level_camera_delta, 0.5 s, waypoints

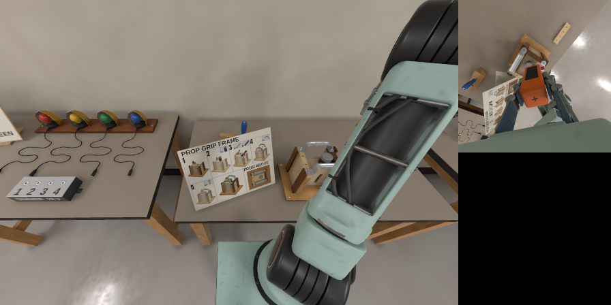R 475 322 443, -9 99 -9, 76 1 -65, 41. Base. Head 0 50. Camera 1501, 0 77 64, 100 0 0

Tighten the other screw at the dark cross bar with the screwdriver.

R500557553501500500490
